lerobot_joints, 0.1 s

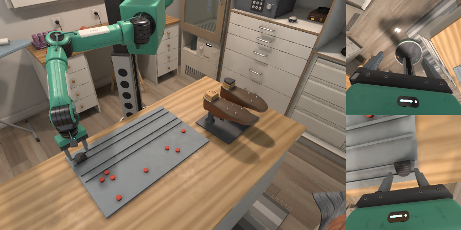R joints 85 141 -108 80 -83 71 -22, -100 -826 48, -1 0 -100, -65 -76 0, 61. L joints 121 45 -89 119 -59 100 -104, 416 184 371, 0 0 -100, 0 -100 0, 110. Torso joints 635. Base. Camera 376 -1391 797, -9 75 -65, 99 12 0
{"right_j1.pos": 85.1, "right_j2.pos": 141.1, "right_j3.pos": -108.2, "right_j4.pos": 80.1, "right_j5.pos": -82.8, "right_j6.pos": 70.7, "right_j7.pos": -22.0, "right_grip.pos": 56, "left_j1.pos": 121.1, "left_j2.pos": 45.3, "left_j3.pos": -89.3, "left_j4.pos": 118.7, "left_j5.pos": -59.4, "left_j6.pos": 99.7, "left_j7.pos": -104.0, "left_grip.pos": 100, "t1.pos": 634.6, "forward.pos": 0.0, "left.pos": 0.0, "turn_left.pos": 0.0}

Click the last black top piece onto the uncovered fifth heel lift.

{"right_j1.pos": 86.4, "right_j2.pos": 140.9, "right_j3.pos": -109.8, "right_j4.pos": 79.5, "right_j5.pos": -83.1, "right_j6.pos": 69.2, "right_j7.pos": -22.2, "right_grip.pos": 56, "left_j1.pos": 121.1, "left_j2.pos": 45.3, "left_j3.pos": -89.3, "left_j4.pos": 118.7, "left_j5.pos": -59.4, "left_j6.pos": 99.7, "left_j7.pos": -104.0, "left_grip.pos": 100, "t1.pos": 634.6, "forward.pos": 0.0, "left.pos": 0.0, "turn_left.pos": 0.0}
